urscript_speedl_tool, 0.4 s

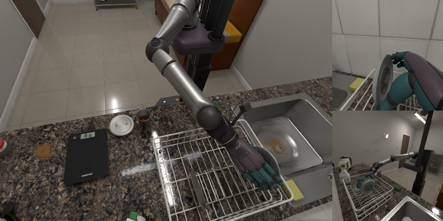R 344 497 144, 72 68 -13, 20 -38 -90, 96, tips 16 -22 117, 21 116 119, 4 111 122, -12 108 121, -28 106 101. Camera 679, 5 82 58, 100 -6 0

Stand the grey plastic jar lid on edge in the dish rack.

speedl(in_tool([0.000, -0.001, 0.005, 0.00, 0.00, 0.00]), a=5)
rq_move(0)
set_thumb([0.000, 0.000, 0.000])
set_index([0.000, 0.000, 0.000])
set_middle([0.000, 0.000, 0.000])
set_ring([0.000, 0.000, 0.000])
set_little([0.000, 0.000, 0.000])
